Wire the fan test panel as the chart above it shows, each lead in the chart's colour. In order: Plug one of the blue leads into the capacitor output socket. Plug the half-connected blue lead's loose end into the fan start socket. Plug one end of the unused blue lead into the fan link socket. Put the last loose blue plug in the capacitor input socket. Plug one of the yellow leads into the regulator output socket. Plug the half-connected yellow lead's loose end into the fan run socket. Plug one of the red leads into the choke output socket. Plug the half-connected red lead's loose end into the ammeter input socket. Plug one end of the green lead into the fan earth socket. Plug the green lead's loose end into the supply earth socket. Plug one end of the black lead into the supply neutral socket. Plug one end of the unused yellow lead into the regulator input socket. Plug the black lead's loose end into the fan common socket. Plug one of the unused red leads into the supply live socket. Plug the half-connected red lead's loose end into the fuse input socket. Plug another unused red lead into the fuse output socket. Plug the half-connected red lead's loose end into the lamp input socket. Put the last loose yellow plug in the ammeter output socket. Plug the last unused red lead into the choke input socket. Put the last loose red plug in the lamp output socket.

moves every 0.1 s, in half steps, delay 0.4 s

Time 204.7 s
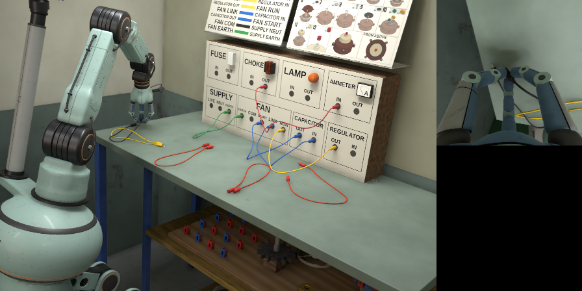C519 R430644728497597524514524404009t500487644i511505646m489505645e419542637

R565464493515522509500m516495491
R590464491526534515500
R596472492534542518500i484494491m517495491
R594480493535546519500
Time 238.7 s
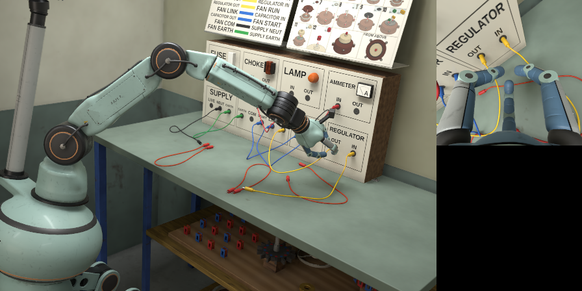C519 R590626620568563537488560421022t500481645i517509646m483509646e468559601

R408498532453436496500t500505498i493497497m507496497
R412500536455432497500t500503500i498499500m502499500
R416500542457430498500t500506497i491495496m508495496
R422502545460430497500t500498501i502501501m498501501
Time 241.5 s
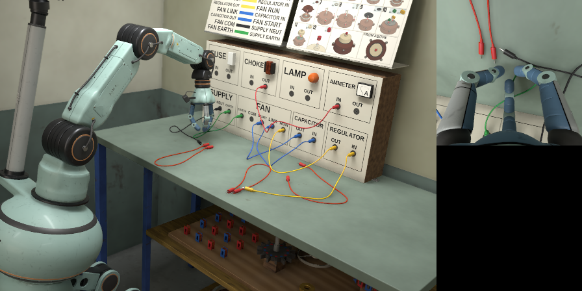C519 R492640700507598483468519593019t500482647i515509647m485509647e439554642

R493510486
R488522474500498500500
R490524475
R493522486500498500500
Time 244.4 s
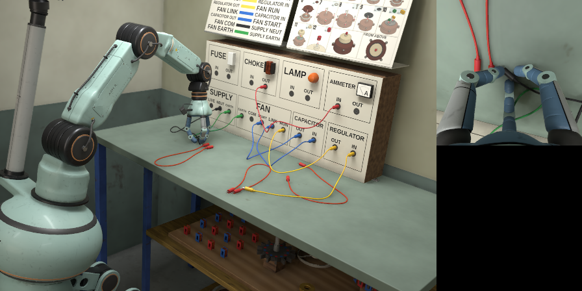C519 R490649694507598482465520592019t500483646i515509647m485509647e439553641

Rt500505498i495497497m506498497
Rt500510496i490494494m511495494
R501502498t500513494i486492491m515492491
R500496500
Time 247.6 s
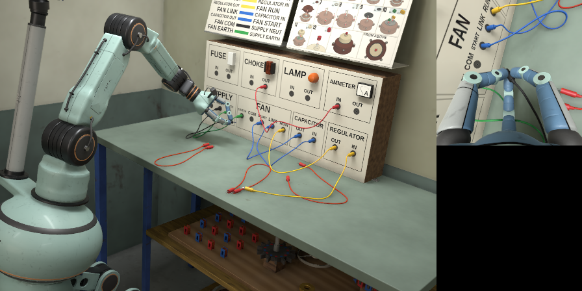C519 R517630697584554496448578464007t500489644i510505646m489505646e430546637

R533506520487468490500
R523502517494484495500t500499500
R511500510
hold
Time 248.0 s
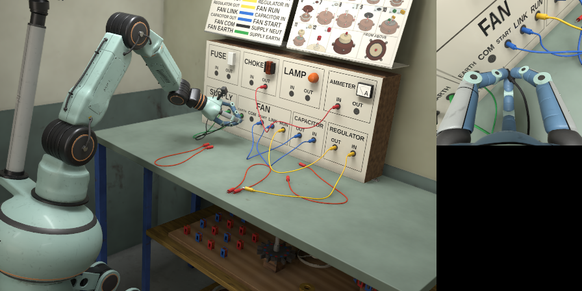C519 R525630701587542526486571431007t500489644i510505645m489505646e433545633

hold
R507500508500504500500
R515500516500508500500
R513502515
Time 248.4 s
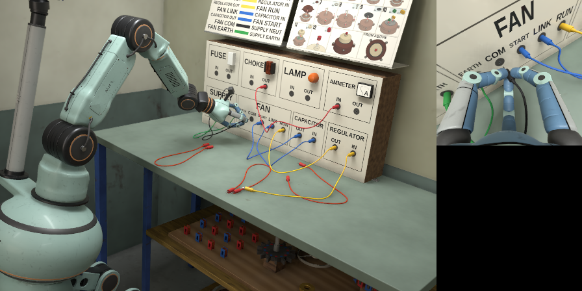C519 R530631705584540536501566425007t500488644i510505645m489505646e436547633

R507500508
R505502504
R505504504
R505504504t500500501
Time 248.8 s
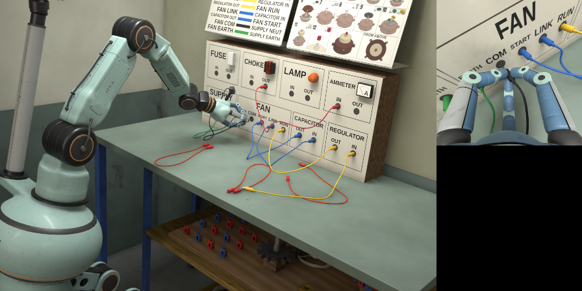C519 R532631707585540534499566425007t500488644i510505645m489505646e437548635

R505500504
R506500505
R508500506
R506500505
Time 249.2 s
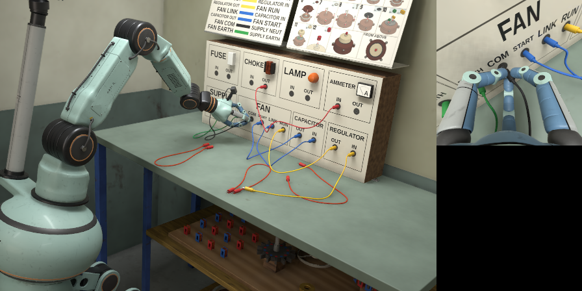C519 R533632708586540533498566425007t500488644i510505645m489505646e438550636

hold
hold
R509500509t500507496i473492482m529491479
R516500514t500512493i468489476m534488473
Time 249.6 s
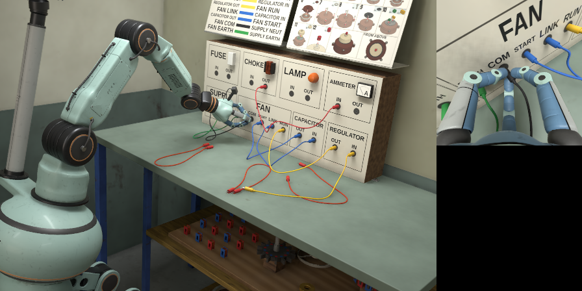C519 R534632709586540533498566425008t500488645i510506645m489505646e438550637

R518502517i468488475m534488473
R520502518i468489476m532489476
R517502515t500515490i473484478m527485479
R515502511t500514491m527484479
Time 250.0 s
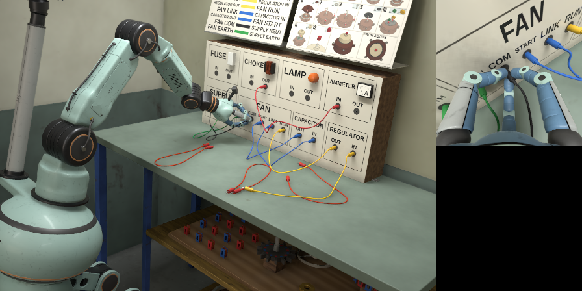C519 R534631710586540533498566425007t500489644i510506645m489505645e439551637

R507504503
R500504496t500512493i472486478
R498504495
R498504495
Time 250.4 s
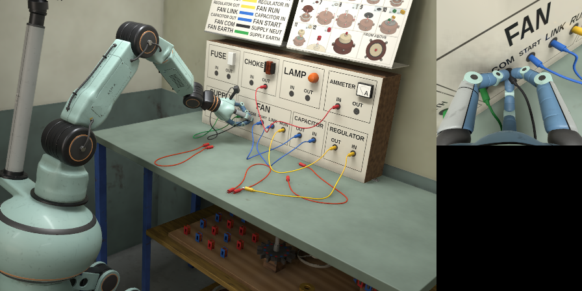C519 R536631711586540533498566425004t500492641i510506645m490506644e440552638

R498502495
hold
Rt500514491i472489479
hold
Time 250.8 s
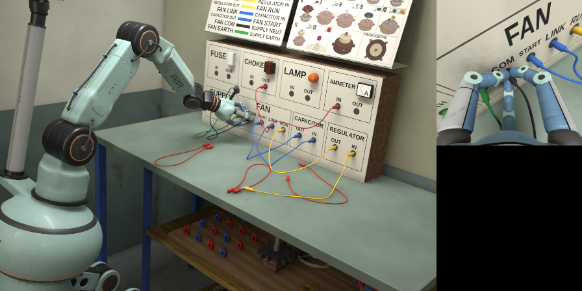C519 R536631711586539533498567425004t500492641i510503645m490504645e439551638

Rt500511494i478491486m522490485
R499502497t500504498i492497496m508496496
R501502498t500499500i501500500m499500500
R503502499t500497500i502501500m498501500
Rt500500499i500500499m500500499
R497502496t500499500i501501499m499501499
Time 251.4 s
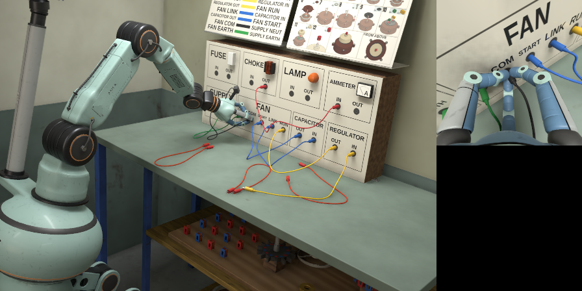C519 R536631711586539533498567425004t500492642i510503645m489504645e439551638

R492500494t500497501i503502500m498502500
R477494487499502502500t500497500m497502500
R457486482497502505500m498501500
R432478481498502519500t500498502i503503501m497503501
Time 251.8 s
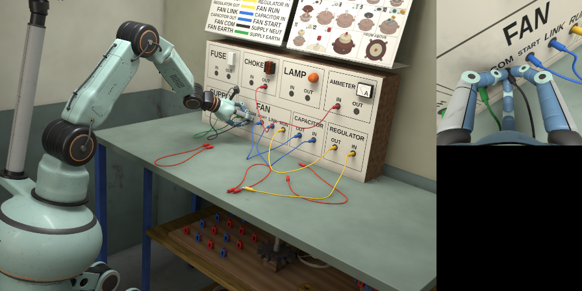C519 R536631711586540533498566425009t500489642i512504645m487505645e439551638

R413476483496504531500t500496503i503504501m497504501
R410478489496506538500t500495503i503504501
R415484498495506540500t500495502m498502501
R419488504495506540500m499501501
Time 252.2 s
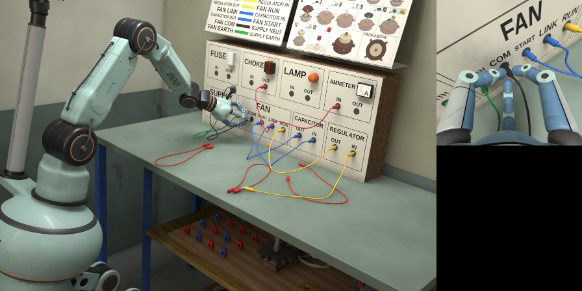C519 R531630708585541532496566425015t500486642i515505645m485506645e436548635

R420488507495508544500t500498501i501501500
R415490511495508548500
R406492516495506553500t500503501i497499500m503499500
R396496520493506557500t500505498i492496497m508496497
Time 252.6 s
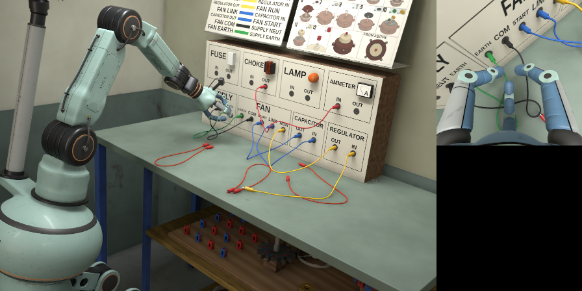C519 R512626705574562528478561424024t500481645i518509646m482510646e427540627

R391498522493506557500t500503500i497499500m502499500
R391504524494506550500t500507497i491495496m509494496
R398512525496506542500t500498501i502501501m499501501
R424518520495504529500t500498501m498501501
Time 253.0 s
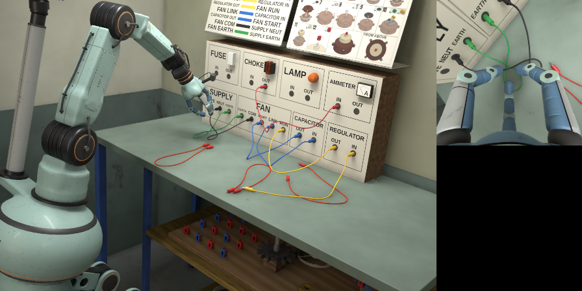C519 R493625707551584521455547424025t500479647i518510646m482510647e423537624

R457520511498502514500
R482514505
R495506502
hold
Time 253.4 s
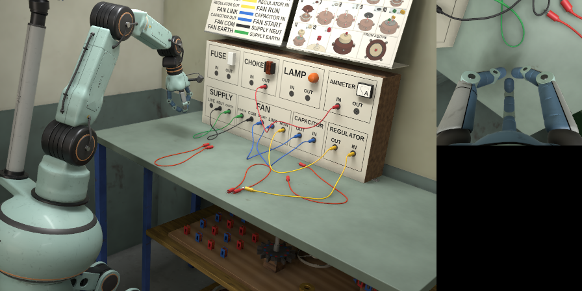C519 R470626712519597516438525425011t500485645i511506644m489506645e422538626

hold
hold
B500497500
B500491500
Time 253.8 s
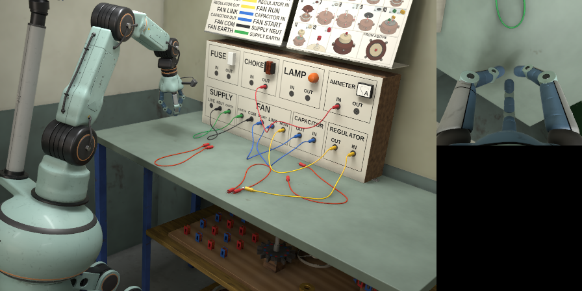C519 R464629713513598515436520426019t500482646i515509646m485508646e422539628

B500484500
B500478500
B500473500
B500469500
B500467500
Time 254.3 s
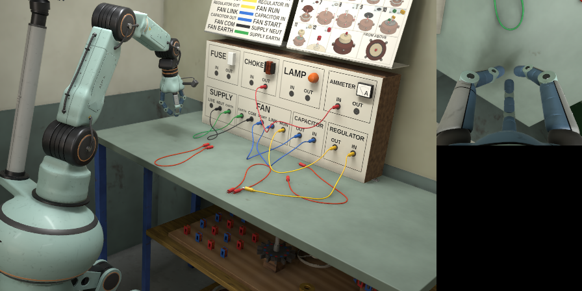C519 R465629711513598515436520425019t500482646i515509646m485508646e424539627

B500466500
B500465500
B500467500
B500470500
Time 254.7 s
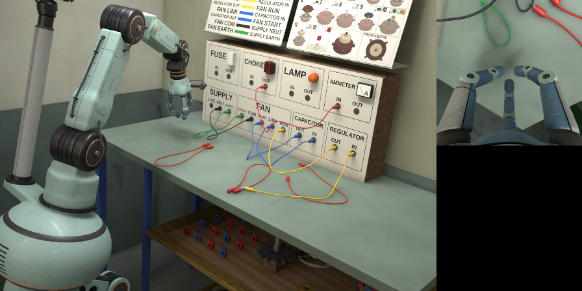C519 R474629703513598515436520425019t500482646i515509646m485508646e431539619

B500474500
B500480500
B500485500
B500491500
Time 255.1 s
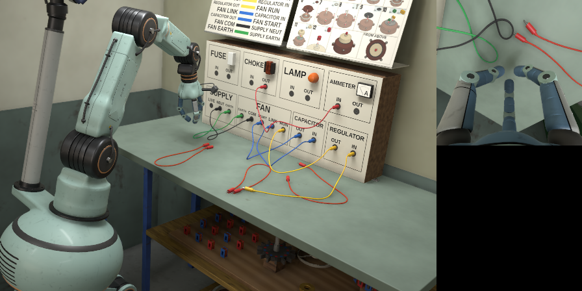C519 R484629692513598515436520425019t500482646i515509646m485508646e442539608

hold
hold
hold
hold
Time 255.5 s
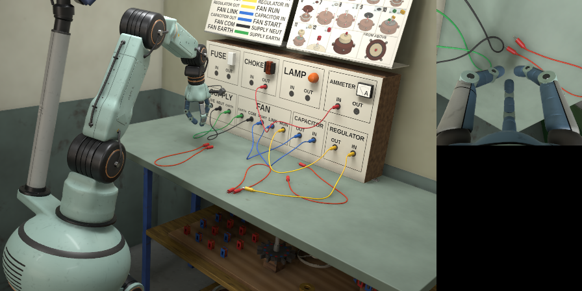C519 R490629686513598515436520425019t500482646i515509646m485508646e448539601

hold
R500514500
R499530502
R499548502
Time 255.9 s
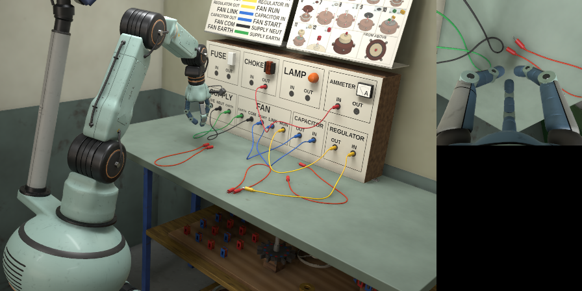C519 R490629686513598515436520425019t500482646i515509646m485508646e449539601

R499558502
R501550503
R501530503
R500514500
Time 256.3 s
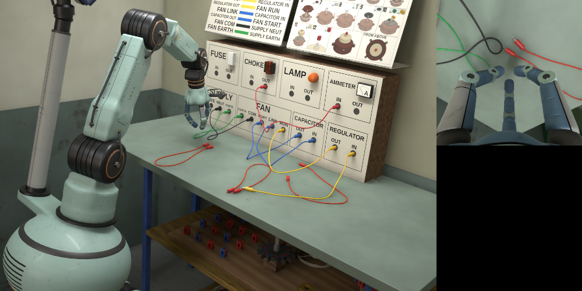C519 R490633686513598515436520425019t500482646i515509646m485508646e449539602

hold
hold
hold
R517510501501500503500
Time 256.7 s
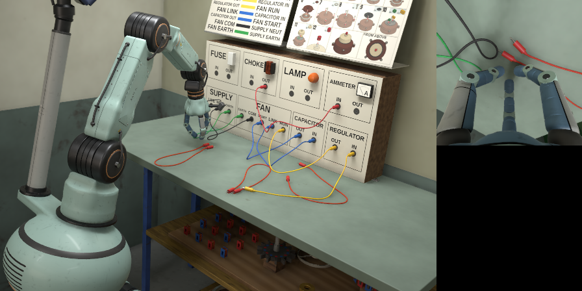C519 R490642686513598515436520425019t500482646i515509646m485508646e451542605

R532520502
R531524504
R519520502
R509516500
R502512501
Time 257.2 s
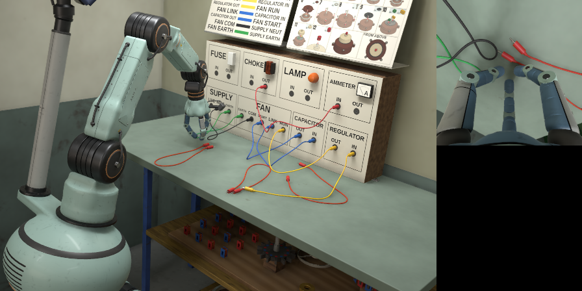C519 R491643686513598515436520426019t500482646i515509646m485508646e452542606

R498510499
R498508499
R500504500
Ri501501501
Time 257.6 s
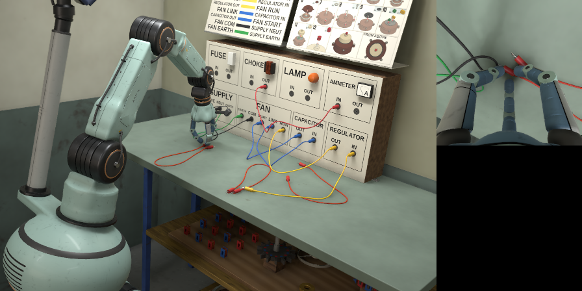C519 R496647687512598515436520426019t500482646i515509646m485508646e454544608

hold
hold
hold
R502502501i502502501
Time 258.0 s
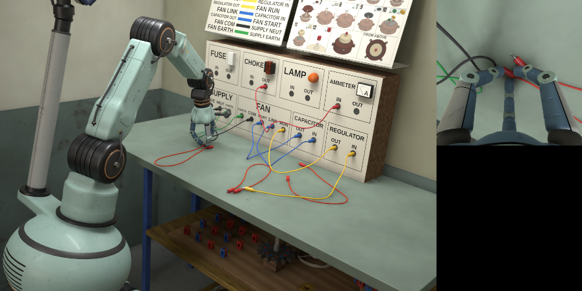C519 R496649687512598515436520426018t500482646i515508646m485508646e454545609

R503504504i502502502
R503504504
R503504504i503501502
Rt500499501
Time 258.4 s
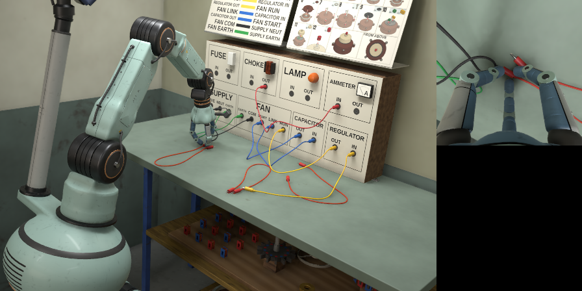C519 R496649687512598515436520426018t500482646i514508646m485508646e454545609

R501504503
R502504501i501500500
R502506501
hold
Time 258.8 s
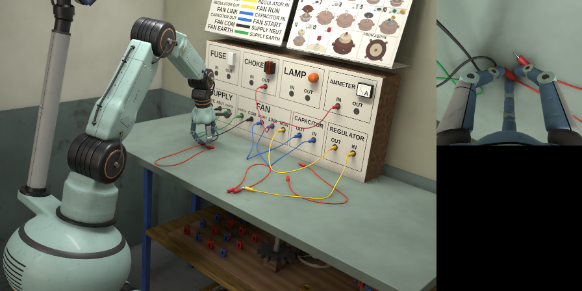C519 R496649688512598515436520426020t500482646i516510648m485508646e455545609

Ri501499500
Ri501499499
hold
Ri500500499
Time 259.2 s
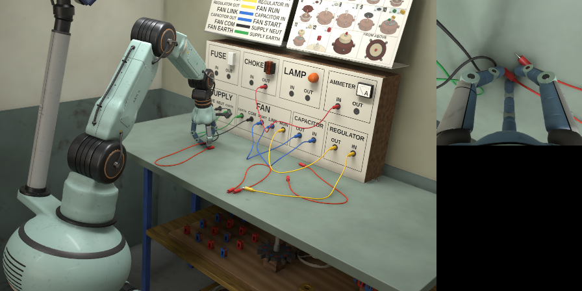C519 R497649688512598515436520426020t500482647i516510647m485508646e455545610

Ri499500500
Rt500498501
R500504500500500500500t500499500i496498500m504498500
R499506502504500497500i496498500
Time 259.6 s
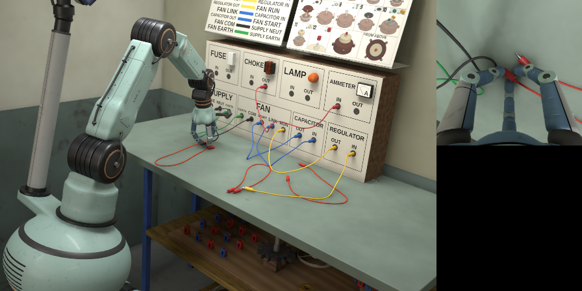C519 R497649688513598516436520426019t500483646i517509646m485508646e455545610

R499506502507500494500i496498500m504498500
R500506500i496498500m504498500
R502506501i499500500m501500500
Rt500503499i494497497m506497497
